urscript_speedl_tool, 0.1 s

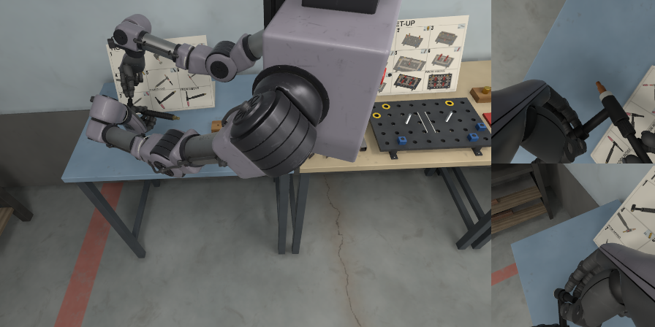R -453 681 889, -1 77 -63, -61 50 62, 15, tips 15 32 124, 22 62 125, 5 62 125, -11 40 66, -27 38 59. L -409 737 845, 31 30 90, 15 -95 26, 14, tips 16 -31 124, 22 -61 126, 5 -60 125, -12 -59 122, -30 -55 109. Base. Camera 1803, -6 78 63, 100 7 0

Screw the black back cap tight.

speedl(in_tool([0.000, 0.000, 0.000, -0.07, -0.96, -1.84]), a=5) # right
rq_move(215) # right
set_thumb([0.000, 0.000, 0.000]) # right
set_index([0.000, 0.000, 0.000]) # right
set_middle([0.000, 0.000, 0.000]) # right
set_ring([0.000, 0.000, 0.000]) # right
set_little([0.000, 0.000, 0.000]) # right
speedl(in_tool([0.000, 0.000, 0.000, 0.00, 0.00, 0.00]), a=5) # left
rq_move(255) # left
set_thumb([0.000, 0.000, 0.000]) # left
set_index([0.000, 0.000, 0.000]) # left
set_middle([0.000, 0.000, 0.000]) # left
set_ring([0.000, 0.000, 0.000]) # left
set_little([0.000, 0.000, 0.000]) # left
set_base([0.000, 0.000, 0.00])
